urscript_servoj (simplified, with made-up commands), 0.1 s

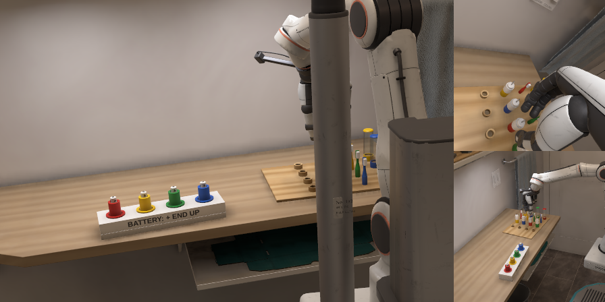R joints -13 9 98 -51 63 50, 660 53 155, -1 1 -100, 79 -61 -2, 35, tips 21 38 177, 33 94 178, 9 95 178, -14 57 94, -31 56 84. Torso joints 407. Camera -913 320 639, 95 -2 -31, -4 -100 -8
servoj([-0.2302, 0.1536, 1.7120, -0.8964, 1.0989, 0.8722])
rq_move(189)
set_thumb([0.021, 0.038, 0.177])
set_index([0.033, 0.094, 0.178])
set_middle([0.009, 0.095, 0.178])
set_ring([-0.014, 0.057, 0.094])
set_little([-0.031, 0.056, 0.084])
set_torso([0.407])

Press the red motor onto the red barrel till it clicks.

servoj([-0.1969, 0.2060, 1.6985, -0.9488, 1.1110, 0.9685])
rq_move(190)
set_little([-0.030, 0.056, 0.084])
